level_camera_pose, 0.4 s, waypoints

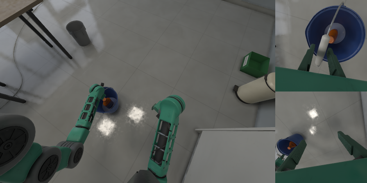R 141 642 91, 0 100 0, 69 0 -73, 104. L -351 874 300, -29 94 18, 80 34 -50, 37. Base. Camera 1247, 0 93 36, 100 0 0
R535661273500600500569500427104 L412718325471594518580534450037 B500500500

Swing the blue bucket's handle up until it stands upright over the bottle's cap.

L415708323471594518580534450062 B499500500
